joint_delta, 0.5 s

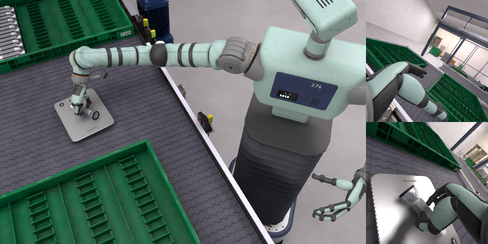R joints -7 69 45 59 111 -95 -14, 292 -739 34, 0 6 -100, 100 -7 0, 9, tips 17 24 91, 15 54 92, 5 38 53. L joints 40 33 -6 130 71 -78 115, 475 74 260, 15 -96 -22, -99 -15 -2, 81, tips 13 10 103, 18 -89 104, 3 -89 105. Torso joints 278. Camera 915 -101 1007, -57 -22 -79, -35 94 -1

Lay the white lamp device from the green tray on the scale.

R499499501502499500500512t498492500i499509500m500498506 L499501501501501500500500
